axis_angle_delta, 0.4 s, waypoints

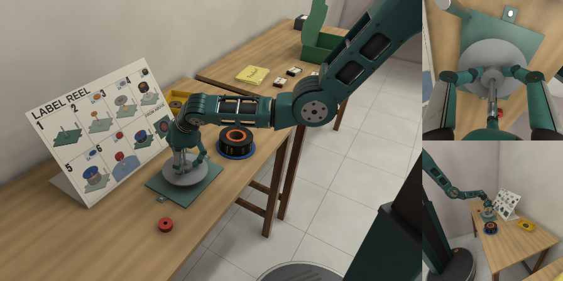R 371 361 54, 0 1 -100, -93 -36 -1, 39, tips 0 -27 151, 24 14 151, -24 14 151. Base. Camera -298 531 687, 73 -28 -62, -35 -94 1

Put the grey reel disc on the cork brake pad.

position: 0.1 0.0 -0.1; rotation: -0.96 0.28 0.00 0.1; gripper: 2.5; thumb: 0.0 -0.1 0.0; index: -0.1 0.0 0.0; middle: 0.0 0.0 0.1
base: 0.0 0.0 0.1
